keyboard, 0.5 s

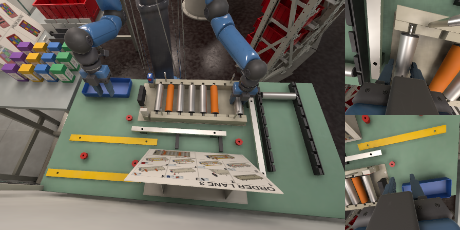R -317 544 378, -1 98 -20, -100 0 7, 40. L 279 693 402, 0 100 0, -100 0 8, 47. Base. Camera 730, -6 90 43, 100 6 0

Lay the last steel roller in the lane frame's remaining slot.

L> d29 r65 w3 e12
